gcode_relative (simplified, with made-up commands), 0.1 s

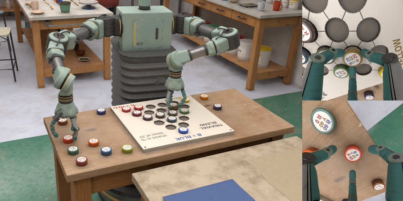R 574 -468 40, 0 0 -100, -87 -49 0, 78, tips 0 -47 146, 41 23 146, -41 23 146. L 391 64 41, 0 0 -100, -99 -14 0, 40, tips 0 28 145, 24 -14 145, -24 -14 145. Base. Camera 2012 -537 853, -87 26 -42, 27 96 4

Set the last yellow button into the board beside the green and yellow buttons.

T1 G91 G1 X0.0 Y0.0 Z0.0 A0.0 B0.0 C0.0 S78.4
T2 G91 G1 X-0.1 Y0.4 Z-1.9 A0.0 B0.0 C0.0 S25.3
